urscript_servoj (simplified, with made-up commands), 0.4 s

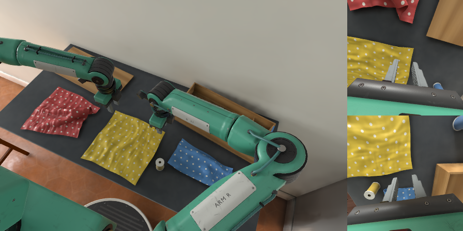R joints 108 34 -111 112 -80 75 -15, 519 -119 941, 0 0 -100, 100 -2 0, 32. L joints 100 33 -101 110 95 -81 -16, 527 104 940, 1 0 -100, 100 -3 1, 32. Torso joints 586. Base. Camera 144 -285 1706, 49 16 -85, 38 -92 5
right: servoj([1.8900, 0.5903, -1.9420, 1.9560, -1.3893, 1.3004, -0.2557])
right: rq_move(180)
left: servoj([1.7462, 0.5839, -1.7706, 1.9218, 1.6655, -1.4209, -0.2876])
left: rq_move(181)
set_torso([0.586])
set_base([0.000, 0.000, 0.0000])

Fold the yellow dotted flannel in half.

right: servoj([1.7933, 0.5536, -1.9859, 1.9427, -1.4942, 1.2284, -0.2117])
left: servoj([1.6595, 0.5787, -1.8210, 1.9149, 1.5656, -1.3525, -0.2760])
set_base([0.000, 0.000, 0.0002])
